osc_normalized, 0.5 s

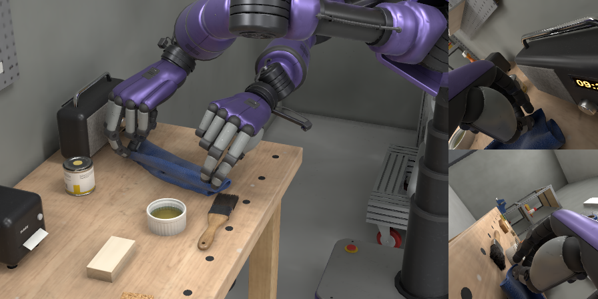R 516 618 50, 34 61 -72, -14 79 60, 5, tips 28 70 215, 41 101 219, 11 100 217, -18 73 107, -38 69 97. L 779 553 51, 10 19 -98, -46 -86 -21, 5, tips 28 -70 215, 41 -101 218, 11 -100 217, -17 -71 106, -37 -69 97. Camera -31 2022 940, 31 -82 -48, -94 -35 0

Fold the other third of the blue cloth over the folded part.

[0.003, 0.005, 0.000, 0.000, 0.000, 0.000, 0.64, 0.001, -0.017, 0.005, 0.000, 0.010, -0.003, 0.001, 0.005, 0.003, 0.001, 0.005, 0.009, 0.000, 0.006, 0.025, 0.000, 0.000, 0.000, 0.000, 0.000, 0.000, 0.63, -0.007, 0.019, 0.003, 0.000, -0.017, 0.000, 0.002, -0.007, 0.004, -0.002, -0.006, 0.025, 0.001, -0.006, 0.028]
